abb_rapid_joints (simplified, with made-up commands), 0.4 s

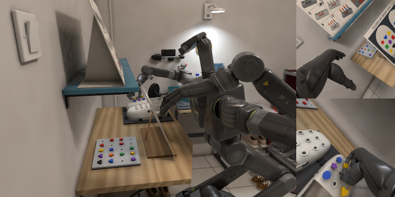R joints 108 107 -80 121 95 -65 2, 393 -455 87, 1 0 -100, 98 20 1, 8, tips 18 29 106, 18 60 108, 7 44 68, -10 42 60, -22 40 54. L joints 96 104 -34 120 122 -76 -2, 352 362 280, 24 -14 -96, -83 48 -28, 96, tips 15 12 123, 21 -106 124, 4 -106 125, -13 -107 122, -28 -104 102. Torso joints 132. Base. Camera 569 913 514, -19 -94 -29, -98 20 -1
T_ROB_R: MoveAbsJ [107.8,107.5,-79.6,120.5,94.6,-64.7,2.3], v10, fine, tool0;
T_ROB_R: g_MoveTo 7.6;
T_ROB_R: Set_thumb [17.9,29.1,105.9];
T_ROB_R: Set_index [18.1,59.8,107.7];
T_ROB_R: Set_middle [6.7,43.5,67.8];
T_ROB_R: Set_ring [-10.3,41.6,60.2];
T_ROB_R: Set_little [-21.5,40.1,54.2];
T_ROB_L: MoveAbsJ [96.2,103.7,-34.3,119.7,122.1,-75.9,-1.7], v10, fine, tool0;
T_ROB_L: g_MoveTo 96.0;
T_ROB_L: Set_thumb [15.0,12.0,123.1];
T_ROB_L: Set_index [21.1,-105.7,124.2];
T_ROB_L: Set_middle [4.0,-106.2,125.3];
T_ROB_L: Set_ring [-12.6,-106.9,121.5];
T_ROB_L: Set_little [-28.2,-104.4,102.2];
Set_torso [131.6];
Set_base [0.0,0.0,0.0];

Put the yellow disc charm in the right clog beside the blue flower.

T_ROB_R: MoveAbsJ [107.5,107.6,-80.1,120.8,94.3,-63.9,2.4], v10, fine, tool0;
T_ROB_R: g_MoveTo 6.9;
T_ROB_R: Set_thumb [17.8,29.8,105.5];
T_ROB_R: Set_middle [6.7,43.5,67.9];
T_ROB_R: Set_ring [-10.4,41.6,60.4];
T_ROB_R: Set_little [-21.1,40.1,54.2];
T_ROB_L: MoveAbsJ [96.2,103.7,-34.2,119.7,122.1,-75.9,-1.6], v10, fine, tool0;
